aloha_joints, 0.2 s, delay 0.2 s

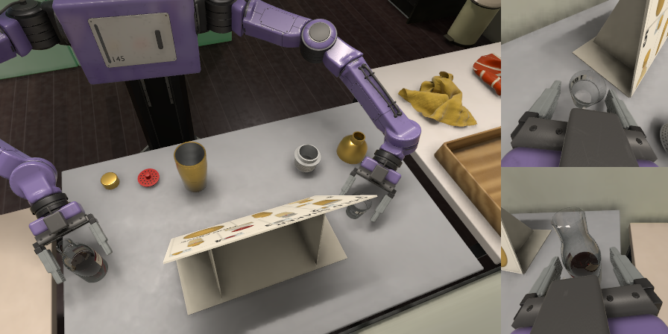R joints 96 52 68 103 -151 -30 85, 667 -154 70, 83 37 -43, 41 -91 0, 90. L joints 91 59 63 42 11 -75 -72, 645 493 32, 54 -62 -57, -75 -66 0, 84. Torso joints 655. Base. Camera 934 114 738, -54 16 -83, 22 97 4
[1.586, 1.033, 1.091, 0.729, 0.189, -1.315, -1.257, 0.89, 1.671, 0.911, 1.193, 1.805, -2.633, -0.526, 1.491, 0.96, 0.655, 0.000, 0.000, 0.000]

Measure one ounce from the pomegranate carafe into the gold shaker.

[1.587, 1.032, 1.091, 0.726, 0.190, -1.317, -1.255, 0.09, 1.671, 0.910, 1.194, 1.804, -2.633, -0.527, 1.491, 0.49, 0.655, 0.000, 0.000, 0.000]
